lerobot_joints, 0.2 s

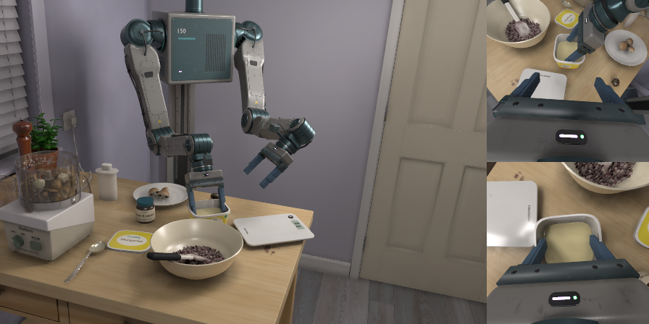R joints 17 -7 91 -10 -78 5, 664 -198 65, 50 -4 -87, -9 -100 0, 85. L joints 39 -13 65 38 -98 101, 679 -43 159, -6 -74 -67, -100 8 0, 110. Torso joints 937. Camera 1822 -745 691, -82 47 -34, 48 88 5
{"right_j1.pos": 17.1, "right_j2.pos": -7.1, "right_j3.pos": 91.2, "right_j4.pos": -9.7, "right_j5.pos": -78.3, "right_j6.pos": 4.7, "right_grip.pos": 77, "left_j1.pos": 38.5, "left_j2.pos": -12.8, "left_j3.pos": 64.5, "left_j4.pos": 38.1, "left_j5.pos": -98.2, "left_j6.pos": 100.6, "left_grip.pos": 100, "t1.pos": 937.5}

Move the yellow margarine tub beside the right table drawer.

{"right_j1.pos": 16.9, "right_j2.pos": -7.2, "right_j3.pos": 90.5, "right_j4.pos": -9.9, "right_j5.pos": -77.6, "right_j6.pos": 4.9, "right_grip.pos": 82, "left_j1.pos": 38.5, "left_j2.pos": -12.8, "left_j3.pos": 64.5, "left_j4.pos": 38.2, "left_j5.pos": -98.2, "left_j6.pos": 100.5, "left_grip.pos": 100, "t1.pos": 937.6}
